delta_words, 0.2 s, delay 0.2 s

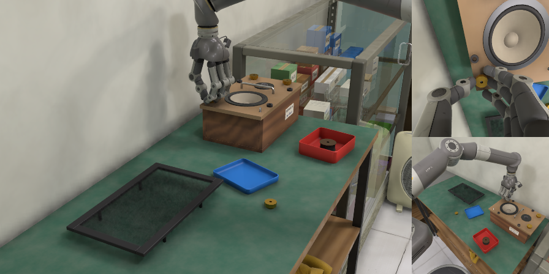R 6 535 1502, 2 100 -2, 75 -3 -66, 23, tips 0 -21 175, 30 15 176, 0 25 178, -30 16 176. Base. Camera 683, 0 41 91, 100 1 0

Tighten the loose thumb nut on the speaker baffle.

R right 2 up 3 ccw 3 close 13t500501500i500501500m500500500r500500500 B500500500
